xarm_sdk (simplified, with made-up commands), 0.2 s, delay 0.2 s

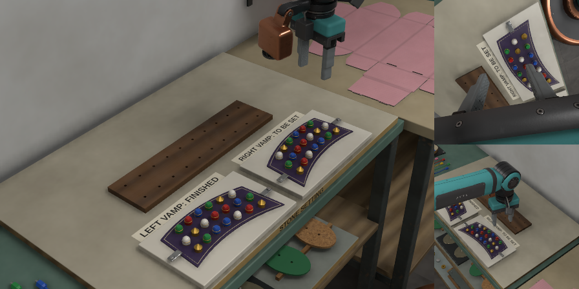R 521 138 983, 0 0 -100, -100 -8 0, 60. Camera -405 901 1648, 70 -40 -59, -51 -86 -3
arm.set_servo_cartesian([521.3, 138.1, 983.1, 179.9, 0.0, -85.6])
arm.set_gripper_position(463)

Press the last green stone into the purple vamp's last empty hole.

arm.set_servo_cartesian([521.4, 138.6, 984.9, 179.8, 0.0, -85.6])
